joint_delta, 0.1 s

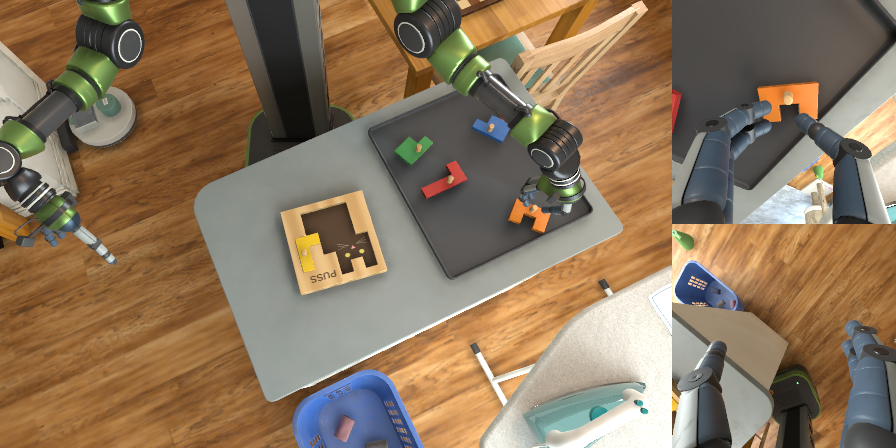R joints 23 19 86 47 -88 87, 640 -353 189, 33 -2 -94, -34 -93 -10, 126, tips 0 -75 146, 12 74 147, -12 74 147. L joints 46 28 57 -6 -48 -169, 499 666 77, -2 -4 -100, 58 81 -4, 26, tips 0 22 145, 12 -22 147, -12 -21 146. Torso joints 824. Base. Camera 889 235 1110, -31 -5 -95, -1 100 -4

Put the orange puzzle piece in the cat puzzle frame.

L510533440495510503501t500499500i500500500m500500500 B500500500
